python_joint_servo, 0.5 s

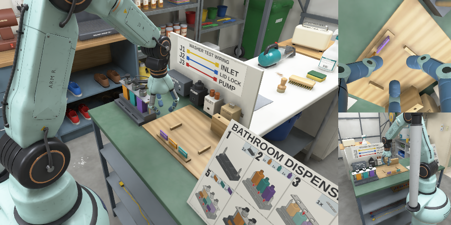R joints -1 15 114 -2 41 5, 457 5 150, 10 -2 -99, 99 -4 10, 39, tips 0 -28 146, 24 14 147, -24 14 147. Torso joints 319. Base. Camera -121 -491 679, 63 51 -59, 63 -78 1
arm.servo_j([-0.024, 0.267, 1.983, -0.040, 0.718, 0.095])
arm.gripper.move(0.039)
arm.move_thumb(0.000, -0.028, 0.146)
arm.move_index(0.024, 0.014, 0.147)
arm.move_middle(-0.024, 0.014, 0.147)
torso.move(0.319)
base.move(0.000, 0.000, 0.000)

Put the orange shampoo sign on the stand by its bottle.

arm.servo_j([0.142, 0.331, 2.113, -0.012, 0.507, 0.095])
arm.move_middle(-0.024, 0.014, 0.146)
